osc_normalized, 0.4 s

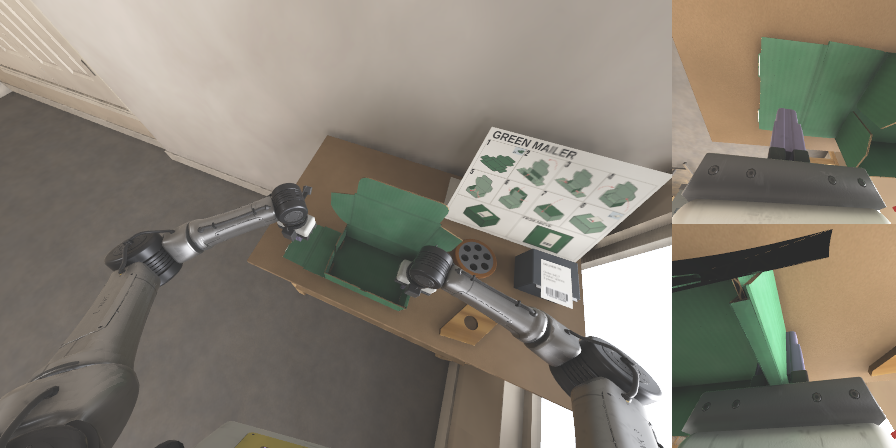R 406 -165 26, 0 1 -100, -21 -98 -1, 9. L 479 175 69, 0 -1 -100, -25 -97 1, 0. Base. Head 12 63. Camera 223 13 690, 45 9 -89, 20 -98 0

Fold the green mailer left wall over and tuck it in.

[0.000, 0.000, 0.000, 0.000, 0.000, 0.000, 0.86, 0.069, 0.316, -0.137, 0.011, 0.003, -0.058, 1.00, 0.000, 0.000, 0.000, 0.000, 0.000]
